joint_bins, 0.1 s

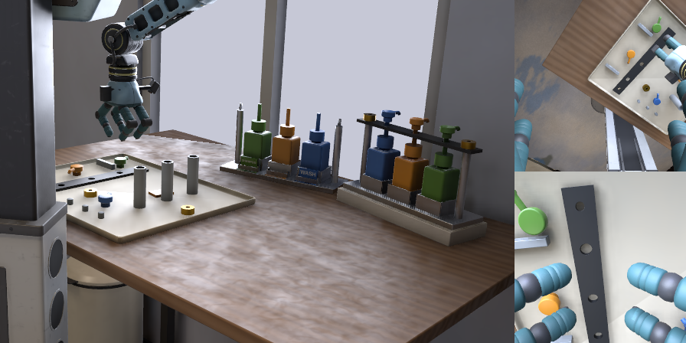R joints 81 17 -120 86 -97 59 25, 434 -61 88, -2 -2 -100, -67 -74 2, 35, tips 19 -26 110, 19 25 110, -19 25 110, -19 -25 110. L joints 114 38 -96 95 -70 97 -33, 472 146 452, 0 0 -100, 0 -100 0, 112, tips 19 66 131, 19 -66 131, -19 -66 131, -19 66 131. Torso joints 842. Base. Camera -1075 -464 478, 96 7 -28, 9 -99 6

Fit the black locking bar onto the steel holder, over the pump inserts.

125 125 128 123 128 127 125 81 128 128 128 128 128 128 128 128 128 128 128 128 128 128 128 128 128 128 128 255 128 128 128 128 128 128 128 128 128 128 128 128 128 128 128 128
